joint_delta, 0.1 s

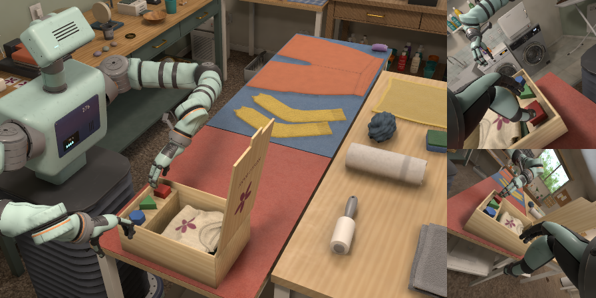R joints 93 98 -84 102 163 -65 -44, 476 -309 192, 6 16 -98, 34 92 17, 60, tips 12 3 105, 17 76 105, 3 76 105. L joints 89 45 -64 102 134 -73 6, 410 -29 158, -24 -4 -97, -1 100 -4, 43, tips 13 -15 105, 17 -71 105, 4 -70 105. Torso joints 220. Base. Camera 1074 -869 1004, -39 71 -58, 89 46 -3

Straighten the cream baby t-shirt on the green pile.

R500500500500500500500501t500500500i500500500m500501500 L503504502503489511510506t500507500i500501500m500500500 B500500500
